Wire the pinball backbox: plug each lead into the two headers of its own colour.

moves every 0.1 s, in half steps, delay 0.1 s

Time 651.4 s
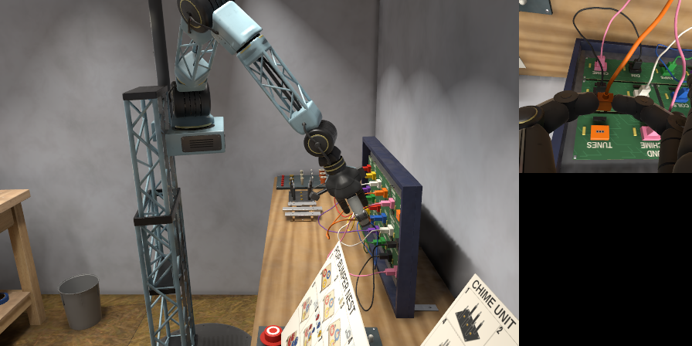C516 R570621527544590503501496600014t500480658i530609669m500517660r470605671e468470537

Ri500509493r500510494
Ri500509493r500509493
Ri500509493r500509493
hold
hold
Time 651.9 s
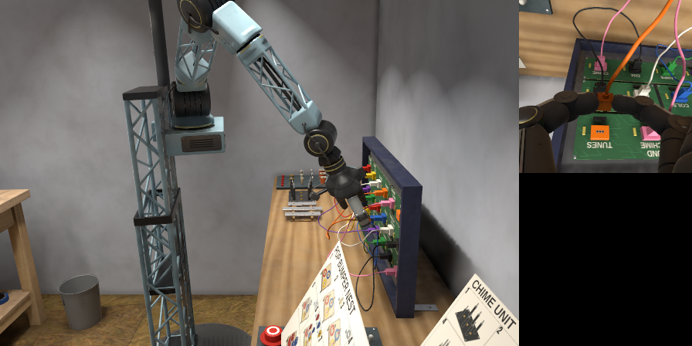C516 R570621527544590503501496600014t500480658i530624658m500517660r470619661e468470537

R509500501
R517498499
R528498499499500498500
R534496499
R537498500
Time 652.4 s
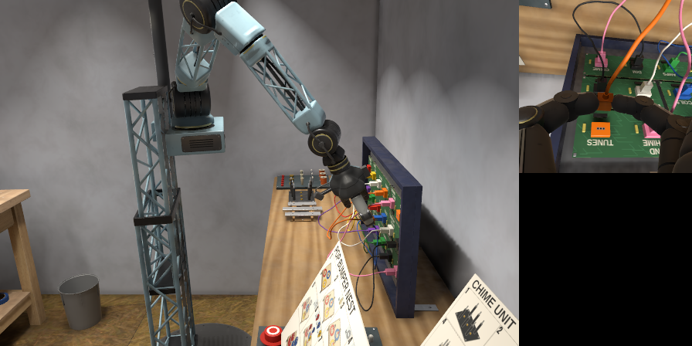C516 R575621527545589503501496600014t500480658i530624658m500517660r470620660e470471537

R537496500
R530498500497500499500
R524498501
hold
hold
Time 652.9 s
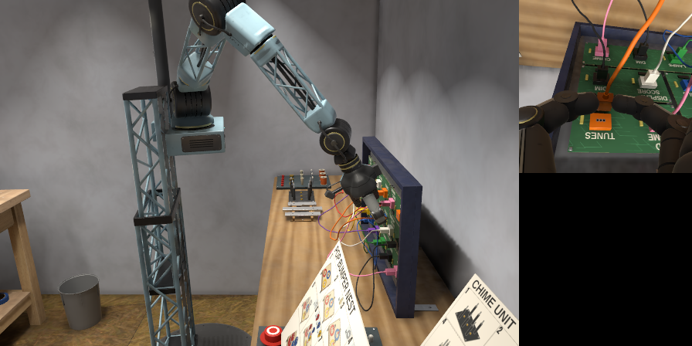C516 R582620526545589502500497600014t500480658i530624658m500517660r470620660e475472539

hold
hold
R509496501502502499500
R517492499503502501500
R519492499503502501500
R519492499503502501500
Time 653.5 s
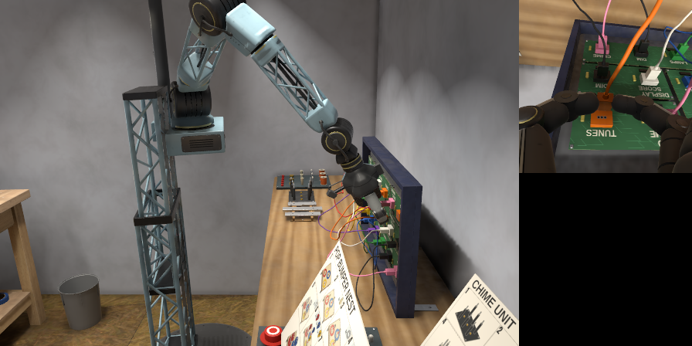C516 R584619526545589503501496600014t500480658i530624658m500517660r470620660e476472538

R514496498
R513496499
hold
hold
hold
